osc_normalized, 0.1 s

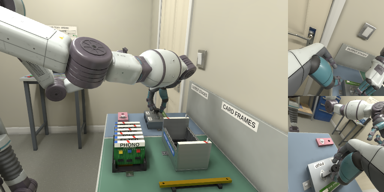R 730 108 81, -1 1 -100, -64 77 1, 30, tips 22 33 153, 34 83 154, 9 83 154. L 714 305 182, 20 -80 -57, -97 -25 1, 16, tips 21 -33 153, 23 -84 155, 9 -54 93. Base. Camera 531 -761 407, 14 95 -28, 99 -14 4

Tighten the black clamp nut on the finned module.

[-0.001, -0.001, 0.004, 0.000, 0.000, 0.000, 0.50, 0.000, 0.000, 0.000, 0.000, 0.000, 0.000, 0.000, 0.000, 0.000, 0.000, 0.000, 0.000, 0.000, 0.000, 0.000, 0.73, 0.000, 0.000, 0.000, 0.000, 0.000, 0.000, 0.000, 0.000, 0.000, 0.000, 0.000, 0.000]
